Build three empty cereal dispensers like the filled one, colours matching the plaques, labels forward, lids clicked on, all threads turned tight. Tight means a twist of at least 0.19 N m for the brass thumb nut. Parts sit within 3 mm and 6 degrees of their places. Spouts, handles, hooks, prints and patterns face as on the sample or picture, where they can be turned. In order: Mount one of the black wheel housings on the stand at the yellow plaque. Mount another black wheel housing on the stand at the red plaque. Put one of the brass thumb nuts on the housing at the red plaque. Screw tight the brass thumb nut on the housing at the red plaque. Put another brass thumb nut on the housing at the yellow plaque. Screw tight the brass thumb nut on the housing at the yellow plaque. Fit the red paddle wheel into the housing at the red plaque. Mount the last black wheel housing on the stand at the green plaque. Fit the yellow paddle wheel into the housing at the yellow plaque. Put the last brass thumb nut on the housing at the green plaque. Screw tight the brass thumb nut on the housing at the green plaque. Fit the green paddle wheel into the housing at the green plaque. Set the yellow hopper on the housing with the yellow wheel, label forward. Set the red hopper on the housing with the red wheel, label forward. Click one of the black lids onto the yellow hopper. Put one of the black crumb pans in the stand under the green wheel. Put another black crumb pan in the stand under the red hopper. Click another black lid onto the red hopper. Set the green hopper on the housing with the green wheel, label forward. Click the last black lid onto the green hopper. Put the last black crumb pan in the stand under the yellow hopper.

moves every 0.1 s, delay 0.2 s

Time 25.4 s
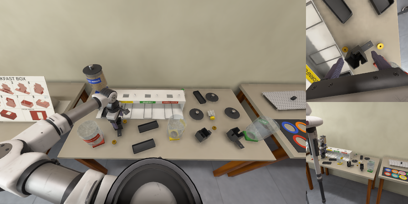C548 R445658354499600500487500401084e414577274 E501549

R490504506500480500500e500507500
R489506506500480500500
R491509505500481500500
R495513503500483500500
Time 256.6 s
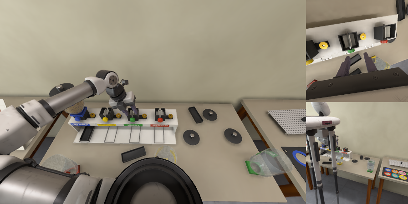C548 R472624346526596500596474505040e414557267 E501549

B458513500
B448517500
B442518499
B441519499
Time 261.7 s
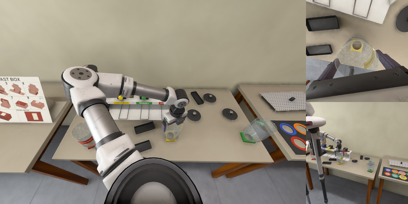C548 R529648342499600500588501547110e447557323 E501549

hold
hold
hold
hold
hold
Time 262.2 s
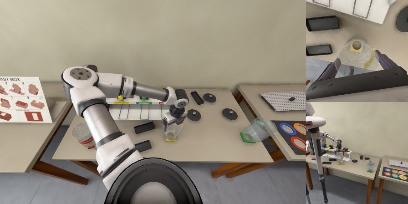C548 R529648342499600500588501547102e447557323 E501549

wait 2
R500489500
R499477501500501500500
R494469504501507500500
R486467507501513500500
R475466513500517500500
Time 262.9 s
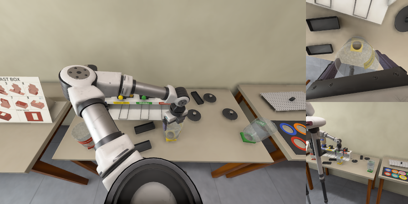C548 R529642342499600500589501545103e446553321 E501549

R467466518500519500500
R463468520500519500500
R461469521500519500500
R460471523500520500500
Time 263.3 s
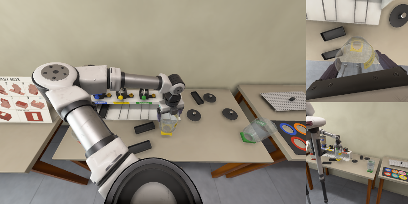C548 R518628347499600500597501522103e437548310 E501549

R460472524501520501500
R460473524501520501500
R459474525500520500500
R459476526500520500500
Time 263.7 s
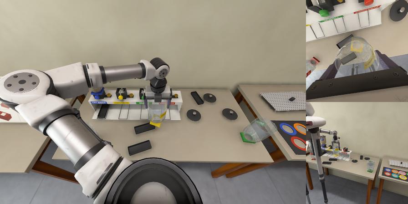C548 R504618355499600500600501498103e432547303 E501549

R459477527500520500500
R460478528500520501500
R460479529500520501500
R460480530500520501500
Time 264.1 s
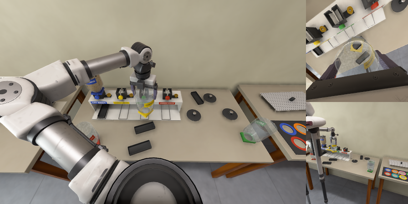C548 R487608365499600500596501470103e428548297 E501549

R459481531500520500500
R460483532501520500500
R461485534501520500500
R462487536500520501500
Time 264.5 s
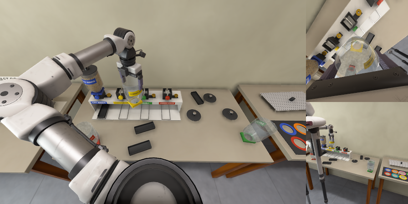C548 R470599377499600500583501445103e428549298 E501549

R463490536500520501500
R467496535500520501500
R471502532501520501500
R479507524501519501500
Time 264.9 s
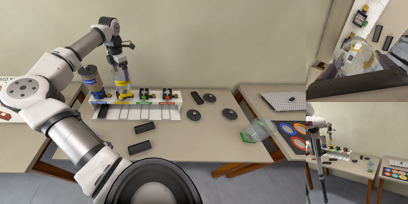C548 R454594390499600500565500424103e432551305 E501549

R486510515500517501500
R494507506500511500500
R499503502500505500500
hold
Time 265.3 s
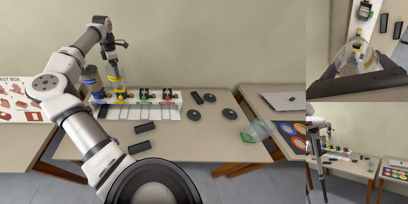C548 R444597401499600500540500409103e437555313 E501549

hold
R501502500
R502506499501500500500
R501509499
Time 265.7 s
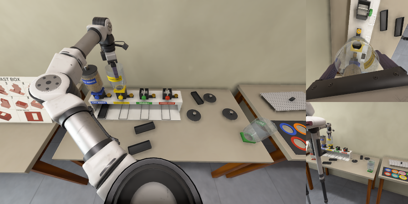C548 R444597401499600500538501408103e437555313 E501549

R501511499
R501511500
R501510500
R500505500
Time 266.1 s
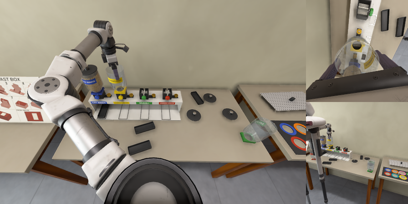C548 R445601401499600501538501408103e435556312 E501549

hold
hold
R500503500500500500507
hold
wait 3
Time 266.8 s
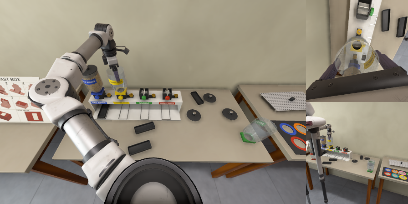C548 R444603401499600501539502408103e435557312 E501549

hold
hold
hold
hold
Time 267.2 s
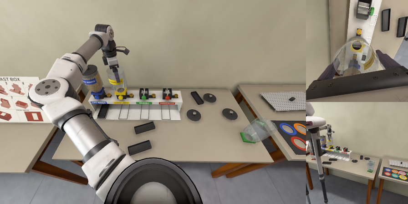C548 R445603401499600501539501408110e435558312 E501549

R500489500
R500478500
R500470499
R498471496
R491474486
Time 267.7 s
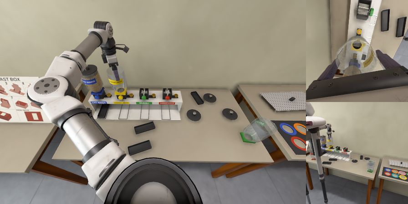C548 R445598401499600501539502408110e436554312 E501549

R484480473
R477490461
R474500455
R473509454
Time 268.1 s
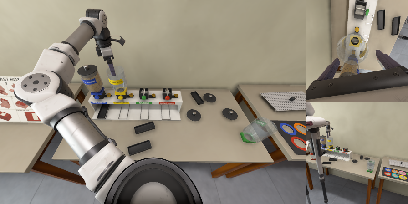C548 R441589395499600501538502408110e433550307 E501549

R474515455499499499500
R474520456499498499500
R474523456500497499500
R475525457
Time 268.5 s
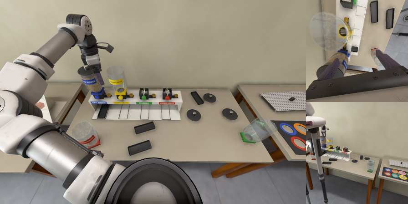C548 R430592374499600501539501408110e420552284 E501549

R476527459500498500500
R476529460499498500500e489518460
R476531461499497500500e491520460
R477532461
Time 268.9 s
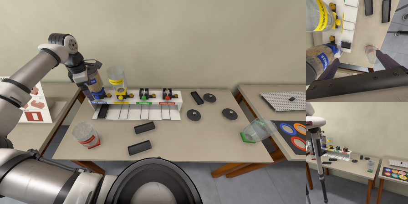C548 R421601359499600502542502409110e415556269 E501549

R477532462500498500500
R478534463
R479535465500499499500
R480535468
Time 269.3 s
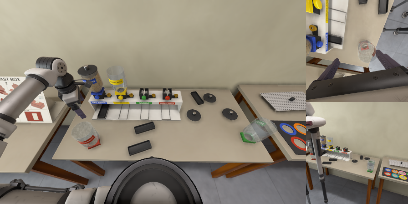C548 R411614343499600501545501411110e412564253 E501549

R482532471500499500500
R487526478
R491519485
R495511493
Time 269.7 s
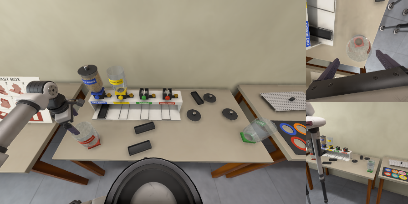C548 R403628329500600501546501411110e413572239 E501549

R498504497
hold
hold
R497507501499502500500
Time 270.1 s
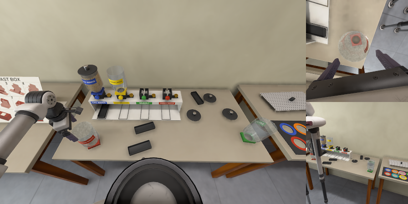C548 R401634325500600501546501411110e413574235 E501549

R495514502499503500500
R497521502
R502524503500501500500
R508524504
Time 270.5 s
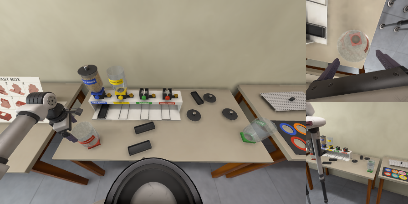C548 R399637325500600500544500410110e413577237 E501549

R513520506
R513513506
R512507505
R507503503
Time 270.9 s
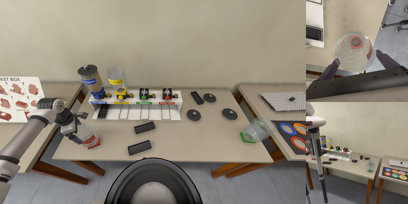C548 R402646327500600500544500410110e413580238 E501549

hold
hold
R500500500500500500491
hold
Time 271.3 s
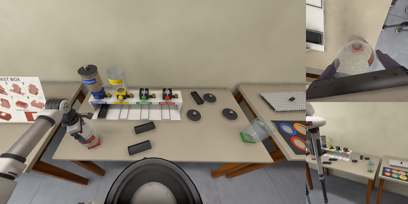C548 R405648328500600500543500410110e413581239 E501549

hold
hold
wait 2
R499489500
R501478500
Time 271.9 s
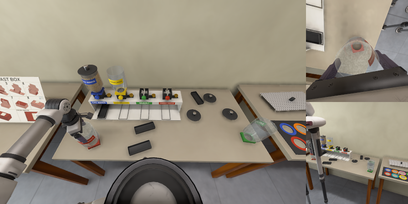C548 R405648329500600500543500410103e413581239 E501549

R507470503
R517469507e498489506
R529469514
R540471519
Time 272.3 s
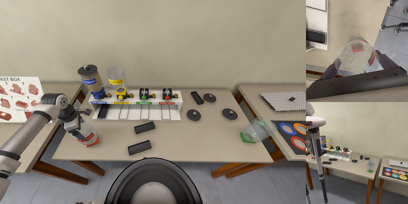C548 R407639329500600500544500410103e413577239 E501549

R545473521500501500500
R547475522500502500500
R548476523500504500500
R548477524500505500500
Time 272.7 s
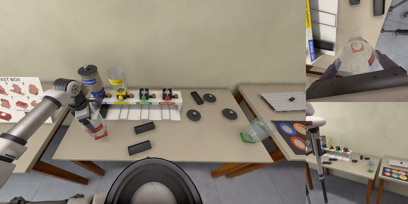C548 R423628337499600500543500410103e412572246 E501549

R548478524500507499500
R548479524500509499500
R548480525500511500500
R548480526500511500500
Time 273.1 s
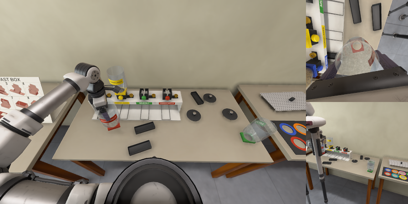C548 R443619347500600500535500406103e412567261 E501549

R547480526500511500500
R547480526500512500500
R547481527500512500500
R547481528501511500500
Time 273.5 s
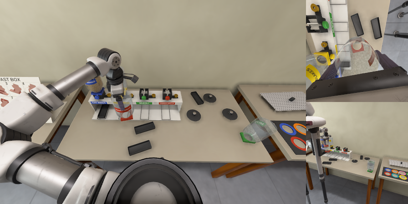C548 R465610359499600500518500402103e418560283 E501549

R547481529501509500500
R547481529500508500500
R546482530500506500500
R546483530500504500500
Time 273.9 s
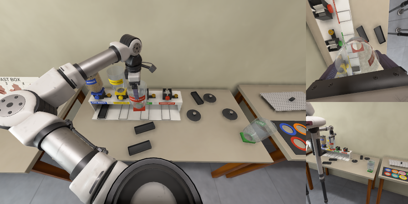C548 R482603370499600500505500400103e425557297 E501549

R546484531
R545484532
R545486533
R544489533
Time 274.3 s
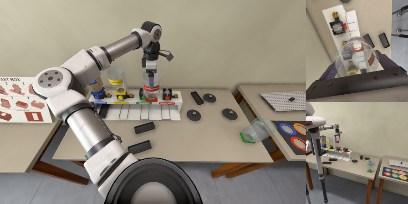C548 R503595384499600499501499400103e444551318 E501549

R543496533501501500500
R538502531
R529510523
R518513513
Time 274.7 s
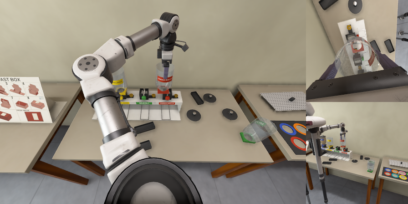C548 R518593396500600500500500400103e458550328 E501549

R507510506
R502503502
hold
hold
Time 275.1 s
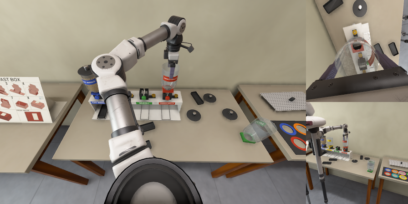C548 R525597401500600500500500400103e467553334 E501549

R499504499
R498508498
R498512498
R499512499
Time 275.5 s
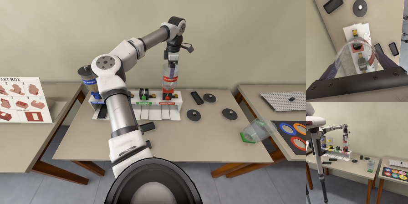C548 R525598401500600500500500400103e466553334 E501549

R500512500
R499509500
R499505500
hold
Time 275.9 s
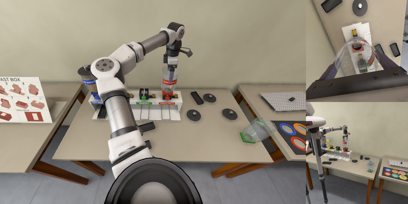C548 R525603401500600500500500400103e465555334 E501549

hold
R500502500500500501507
hold
hold
R500501500500500500500
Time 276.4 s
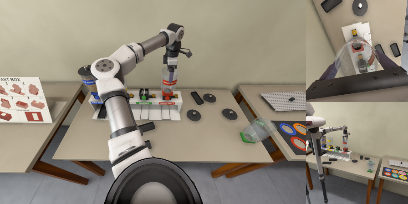C548 R524603401499600501500501400110e465556334 E501549

hold
hold
R500489500
R501478500
R502468500
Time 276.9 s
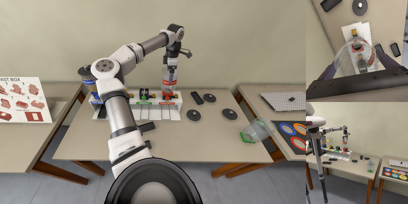C548 R524602401499600500500500400110e465555334 E501549

R505467500500500500460
R517473499500500500460
R530484498500500500460
R542499496
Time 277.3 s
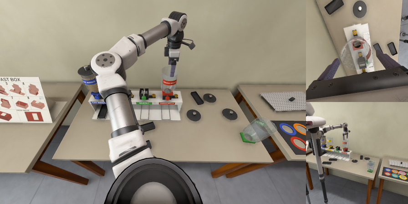C548 R527590401500600501500501400110e470549334 E501549

R548512494500500500460
R548526493500500500464
R543535492
R534543491
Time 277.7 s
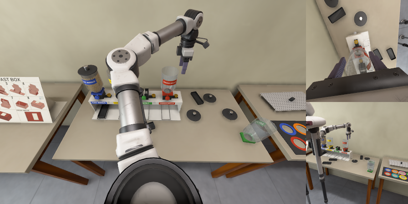C548 R545593399499600500500500400064e481551338 E501549

R525548490
R517552489
R513553488
R511554488
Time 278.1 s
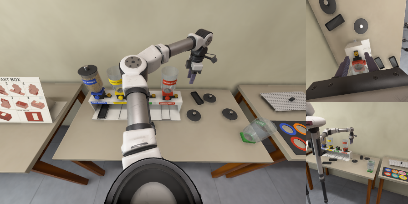C548 R557613395499600500500500400045e485559341 E501549

R511554488
R513553488
R515552487500499500500
R519551487
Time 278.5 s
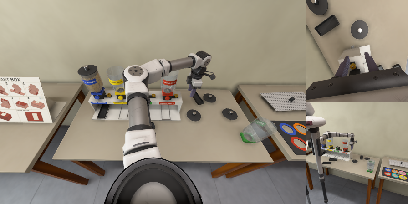C548 R562635391499600501500501400045e486570343 E501549

R522549487
R524544489
R523539490
R520530492
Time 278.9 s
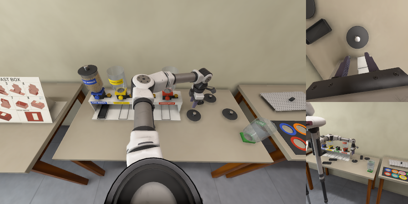C548 R569653386499600500501500400045e491577344 E501549

R515522494
R509511497
R503505498
hold
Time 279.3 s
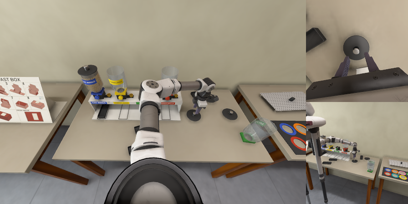C548 R577665383499600500501500400045e499585344 E501549

hold
R500508502
R500517503500500499500
R501525503
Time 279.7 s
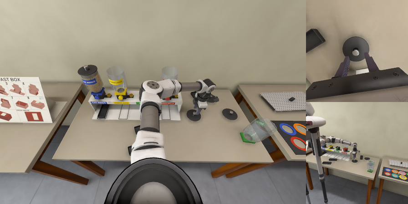C548 R577666383499600501501501400045e499586344 E501549

R500526502
R500522501
R500516499
R500509500
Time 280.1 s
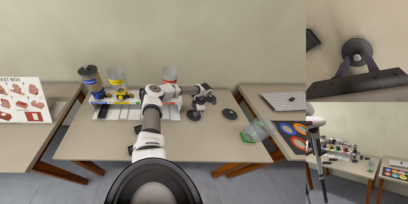C548 R577674384500600500501500400045e501590343 E501549

hold
R500500500
R501500499500500500470
hold
R500500500
